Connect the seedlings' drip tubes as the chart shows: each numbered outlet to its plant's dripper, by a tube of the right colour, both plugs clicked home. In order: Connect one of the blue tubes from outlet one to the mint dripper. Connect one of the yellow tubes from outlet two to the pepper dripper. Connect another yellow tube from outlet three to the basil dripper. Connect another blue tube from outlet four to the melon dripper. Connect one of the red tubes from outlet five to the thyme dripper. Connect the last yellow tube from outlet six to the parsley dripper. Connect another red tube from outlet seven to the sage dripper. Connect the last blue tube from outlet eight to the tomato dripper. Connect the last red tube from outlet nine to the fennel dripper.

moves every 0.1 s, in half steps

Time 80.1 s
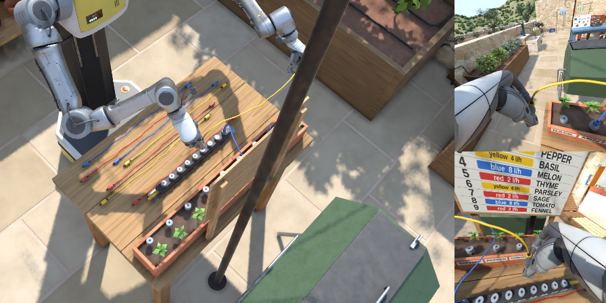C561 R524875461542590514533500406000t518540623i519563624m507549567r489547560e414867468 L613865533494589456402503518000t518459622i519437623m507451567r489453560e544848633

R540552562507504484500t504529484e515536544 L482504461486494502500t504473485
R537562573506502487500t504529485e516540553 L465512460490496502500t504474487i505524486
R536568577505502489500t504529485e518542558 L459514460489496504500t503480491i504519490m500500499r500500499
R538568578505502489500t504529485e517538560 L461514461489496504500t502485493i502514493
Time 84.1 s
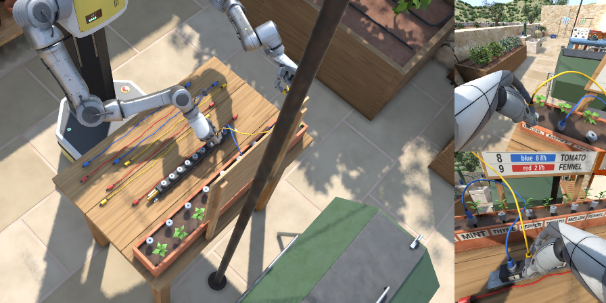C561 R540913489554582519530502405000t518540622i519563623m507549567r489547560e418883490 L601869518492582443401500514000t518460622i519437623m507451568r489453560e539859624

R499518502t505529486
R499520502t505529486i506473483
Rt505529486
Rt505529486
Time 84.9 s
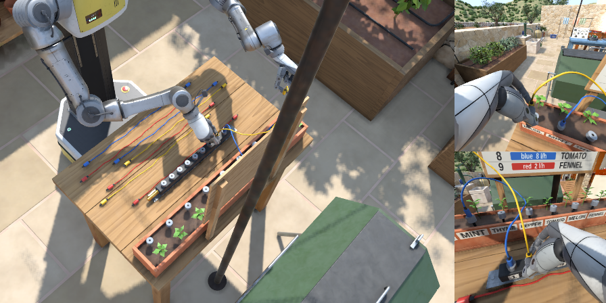C561 R540914489554582519530502405000t518540622i519563623m507549567r489547560e418883490 L601870518492582443401500514000t518460622i519437623m507451568r489453560e539859624

R499510502t504529486
R497504501t504529486
R497496501t504529486
R497492501t504529485
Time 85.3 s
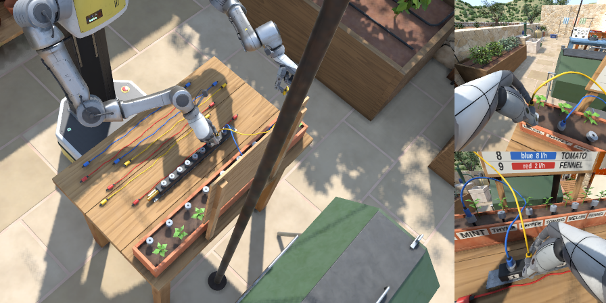C561 R540914489553582519530503405000t518540623i519563624m507549567r489547560e418883490 L601870518492582443401500514000t518460622i519437623m507451568r489453560e539859624

R497492501t504529485i506473482 L496496500
R497498501t504529485
R497504501t504529485
Rt504529485e505494498
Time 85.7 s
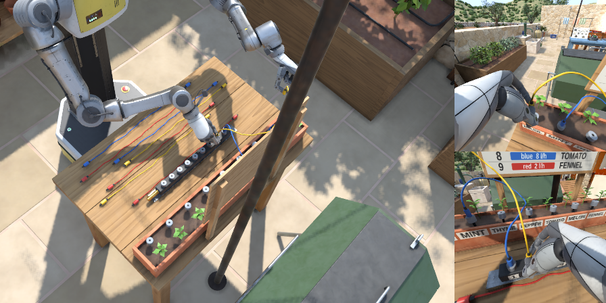C561 R540914489554582519530502405000t518541623i519563624m507549567r489547560e418883490 L601869518492582443401500514000t518460622i519437623m507451568r489453560e539859625

R497506501t504526487i505475484
Rt504529485i506473482
Rt504529485
Rt505529485
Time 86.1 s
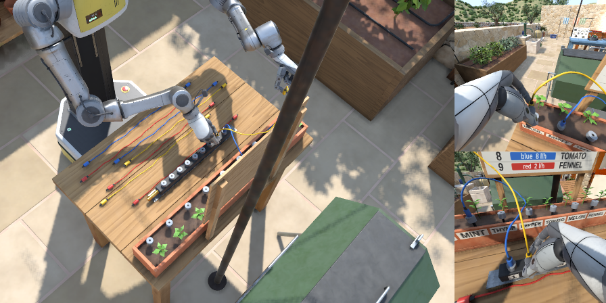C561 R540914489554582519530502405000t518540622i519563624m507549567r489547560e418883490 L601870518492582443401500514000t518460622i519437623m507451568r489453560e539859625

Rt503522490i504479488
Rt501508498i501492497
Rt500499500i500500501
R497504501i500501500
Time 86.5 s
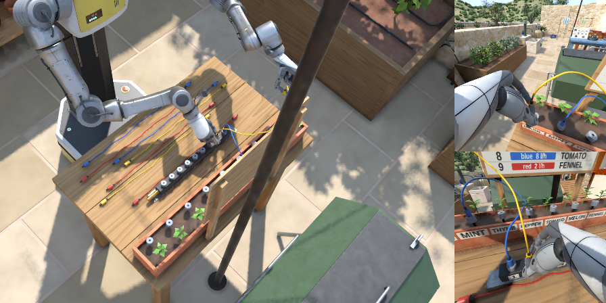C561 R540914489554582519530502405001t518539623i519564624m507549567r489547560e418883490 L601870518492582443401500514000t518460622i519437623m507451568r489453560e539859625

Rt500499500
Rt500499500i500500499
Rt500497500i500502500
Rt499492499i499506499m500499504r500499503
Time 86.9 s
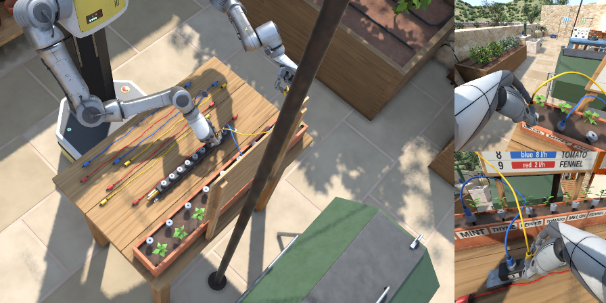C561 R540915489554582519530503405005t517537623i519567624m507549567r489547560e418883490 L601870518492582443401500514000t518460622i519437623m507451568r489453560e539859625

Rt499491499i499509499m500498507r500497507
Rt499494500i499506500m500498508r500497507
R498498499i500501500m500499507r500498506
Rm500500505r500499504
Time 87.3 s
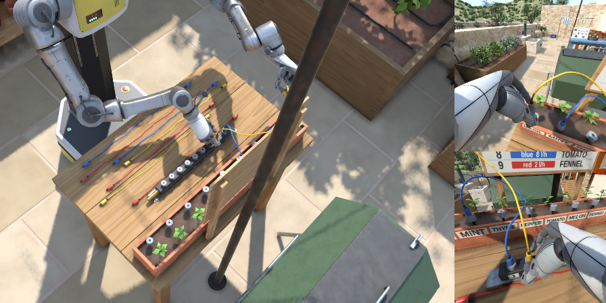C561 R540915489554582519530503405014t516529622i518573623m507547577r489543569e418883490 L601870518492582443401500514000t518460622i519437623m507451568r489453560e539859625

Rm500500504
Rr500500502
hold
hold
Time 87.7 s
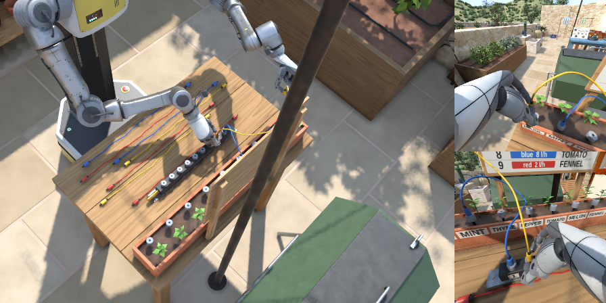C561 R540915489554582519530503405014t516529622i518572623m507547580r489543571e418883490 L601870518492582443401500514000t518460622i519437623m507451568r489453560e539859625

hold
R496496500
hold
hold
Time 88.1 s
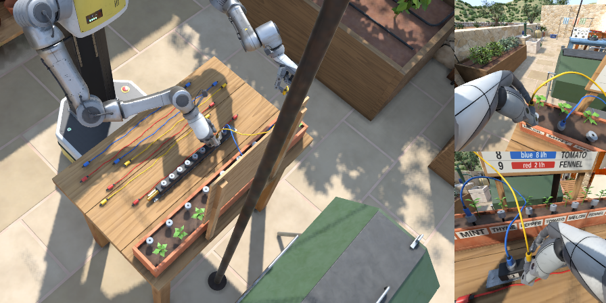C561 R540914489554582519530503405014t516529622i518572623m507547580r489543571e418883490 L601870518492582443401500514000t518460622i519437623m507451568r489453560e539859625

hold
hold
R498496499
R496494498
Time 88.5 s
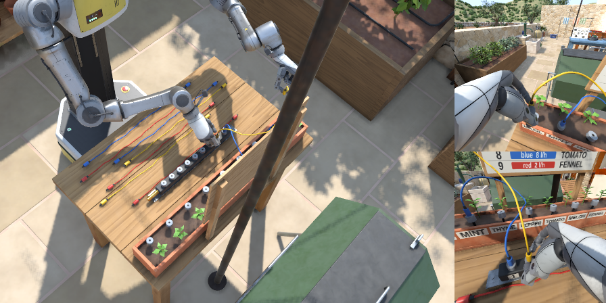C561 R540914489554582519530503405014t516529622i518572623m507547580r489543571e418883490 L601870518492582443401500514000t518460622i519437623m507451568r489453560e539859625

R492488499
R482476496
R473460492
R460440487e480492471
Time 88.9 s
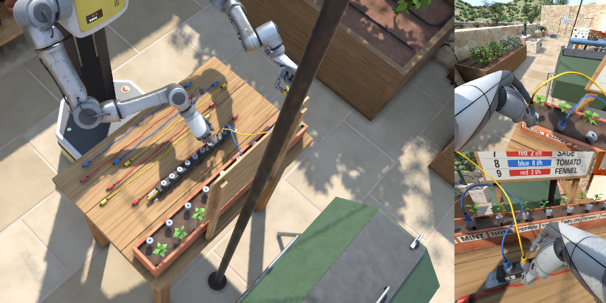C561 R536908488554582519530503405014t516529622i518572623m507547580r489543571e415883488 L601870518492582443401500514000t518460622i519437623m507451568r489453560e539859625

R449424482e475488463
R441416480499500502500e474486460 L493496497t501486494i502511495
R434416477497500503500e473484457 L489496491500498500500t501486494
R428428470493496510500e470478454 L475492473t501486494
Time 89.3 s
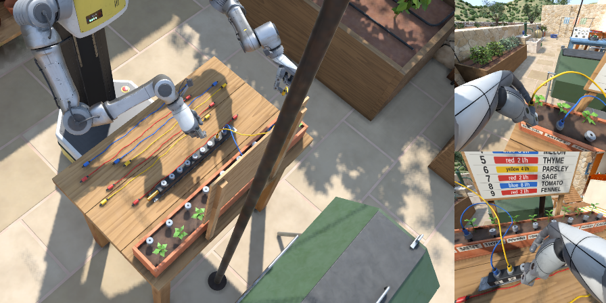C561 R523890483553583518530501405014t516529622i518572623m507547580r489543571e409881479 L600870516493582443401500513000t518460622i519436624m507451568r489453560e539859624

R421442461490494517500e468470449 L459488455500496500500t501486494
R414456453488492523500e463464444 L445486436500494500500t501487494
R409464449483492528500e460462443 L437484426500492500500t501487495
R407468448483492529500e459458445 L432482422502492501500t501487495
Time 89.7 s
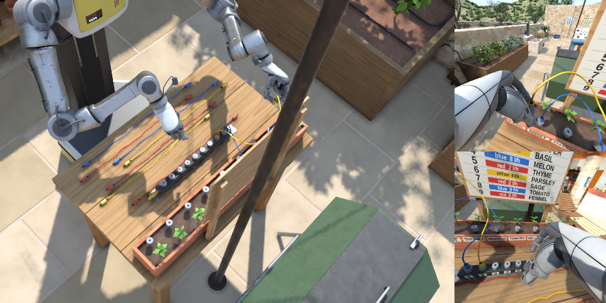C561 R504882472537592510535496407014t516529622i518572623m507547580r489543571e400874468 L588867502495582443400499508000t518460622i519436624m507451568r489453560e537861613

R409468449483490529500e455456447 L431484424502494501500t501485494i502513494
R411472450483490529500e454454451 L434486427500494500500t502482492i503516492
R413480449482492531500e453454453 L439488429500494500500t502480490i503518490
R422494448482492531500 L451498439500494500500t502485493i503513494
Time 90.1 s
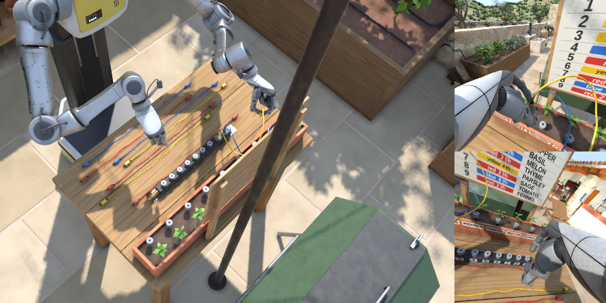C561 R484877460517599499543492410014t516529622i518572623m507547580r489543571e389865457 L575864486497582443400499503000t518459622i526437624m507451568r489453560e533861596

R430508450481490533500 L462508448500496500500t501487495i499512495
R439520451481490533500 L471514457500498500500t502488495i494512494
R443524451479490532500 L476518461500498500500t502487495
R443528451479490532500e464464478 L478518462500496500500
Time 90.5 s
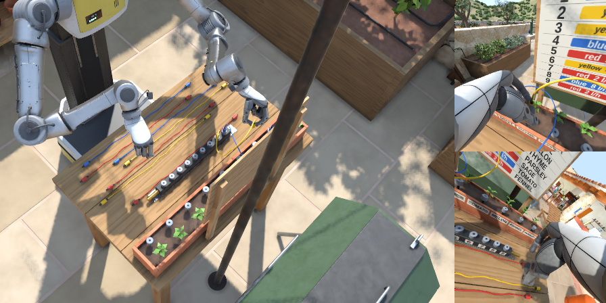C561 R470882448493599484552490415014t516529622i518572623m507547580r489543571e379858452 L569868476499582443400499501000t518459622i519436624m507451568r489453560e529862586

R443530451479490532500 L478518462
R444528449479490532500 L478520462498496499500e484496467
R445528452482490531500 L479520462e482496466
R445530452482490531500 L479518464500498500500e479496462
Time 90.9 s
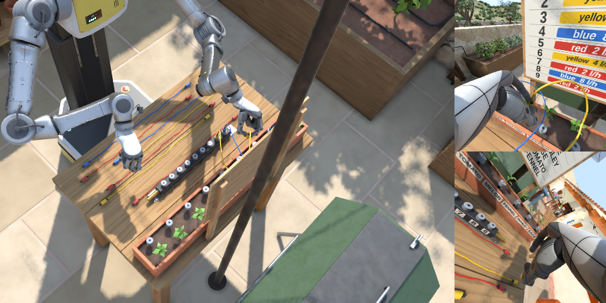C561 R457889436472591469561491421014t516529622i518572623m507547580r489543571e371851448 L564873467500582443400499499000t518459622i519436624m507451568r489453560e525862579

R445530452480490530500 L479518464500498500500e478496462
R444530453480490530500 L480524465500496500500e479496464
R447528457480492530500 L482528470
R453524462481492529500 L488538482
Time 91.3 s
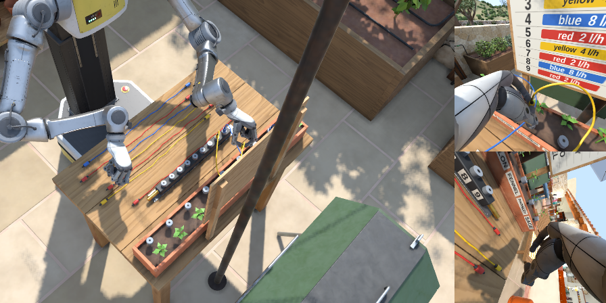C561 R445895425455576453568495427014t516529622i518572623m507547580r489543571e365847446 L560879459501583444400499497000t518459622i519436624m507451568r489453560e521861572

R460522467482490527500 L494548493
R465520471482492525500 L497554501t502486494
R467518475485492524500 L500552504t502487494i502512494
R476512481487494518500 L500542504
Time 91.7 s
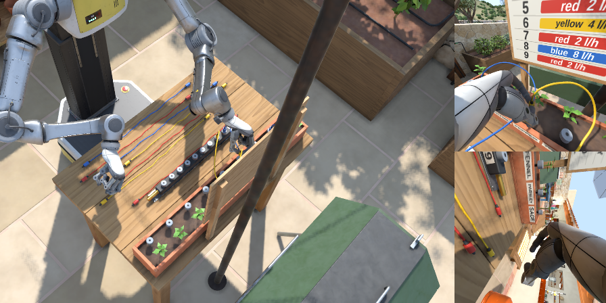C561 R437899417446561442573499432014t516529622i518572623m507547580r489543571e362845446 L560891458501583444400499497000t518459622i519436624m507451568r489453560e517865572

R483508488493496512500 L498526504
L498512504
R497498501497500501500
hold
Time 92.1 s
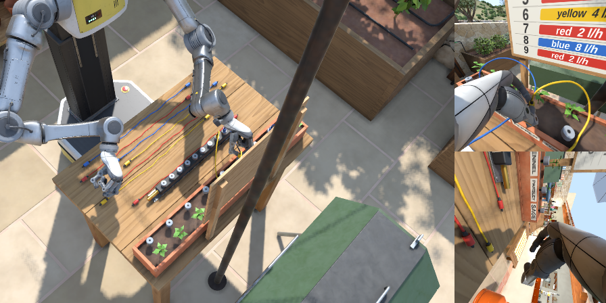C561 R435900416444557439574500432014t516529622i518572623m507547580r489543571e362845446 L560893458501582443400499497000t518459622i519436624m507451568r489453560e516867572

R501498503500500500500
hold
hold
L500498504
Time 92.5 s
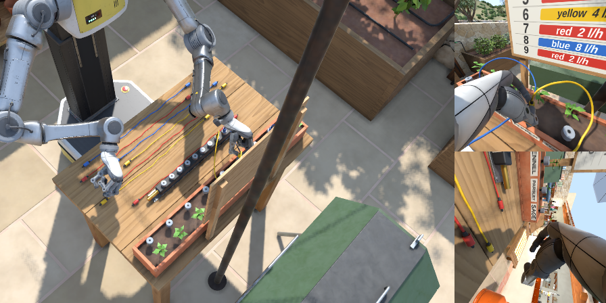C561 R435900416444557440574500432014t516529622i518572623m507547580r489543571e362845446 L560893458501582443400499497000t518459622i519436624m507451568r489453560e516867572

R502496505 L502498505
Re508496497
hold
hold
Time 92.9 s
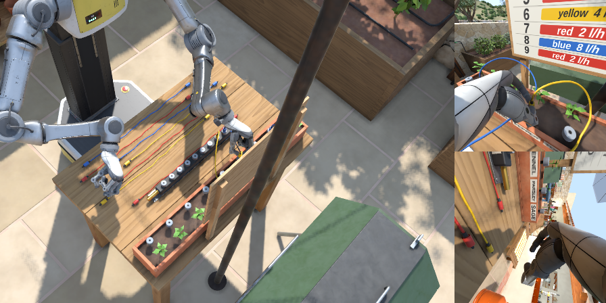C561 R436900416445557439574500432014t516529622i518572623m507547580r489543571e363845446 L561893459501582443400499497000t518459622i519436624m507451568r489453560e516867573

R499498502
L501502503497498501500
L501510503
L501512503498500499500
